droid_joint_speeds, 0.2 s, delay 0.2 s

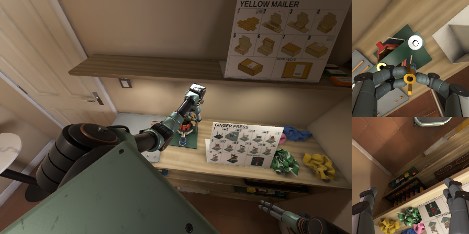R joints -8 10 120 9 -96 -85, 421 -270 1036, 25 0 -97, 0 100 0, 126, tips 0 -75 146, 12 74 147, -12 74 147. L joints 36 10 71 7 -107 78, 589 324 1086, 0 2 -100, -14 -99 -2, 11, tips 0 16 129, 12 -12 131, -12 -12 131. Torso joints 945. Base. Head 41 48. Camera 113 52 1705, 50 44 -74, 66 -75 0

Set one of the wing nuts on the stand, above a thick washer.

[0.00, 0.00, 0.00, 0.00, 0.00, 0.00, 0.00, 0.000, 0.000, 0.000, 0.000, 0.000, 0.000, 0.000, 0.000, 0.000, 0.37, -0.09, -0.69, -0.10, 0.27, 0.37, 1.00, 0.000, 0.002, 0.007, 0.000, 0.006, -0.003, 0.000, 0.000, 0.000, 0.000, 0.000, 0.000, 0.00, 0.00, 0.00]
